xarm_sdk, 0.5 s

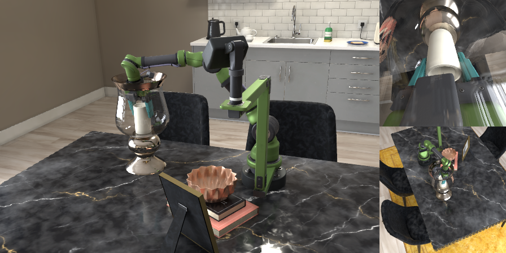R 499 27 1022, -1 -25 -97, 100 -9 1, 67. Camera -237 1309 1502, 36 -87 -35, -93 -37 -3
arm.set_servo_cartesian([498.7, 26.9, 1021.9, 179.6, 14.5, 85.0])
arm.set_gripper_position(603)

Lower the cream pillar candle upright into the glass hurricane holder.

arm.set_servo_cartesian([498.6, 27.1, 1026.0, 179.6, 14.4, 85.0])
arm.set_gripper_position(757)
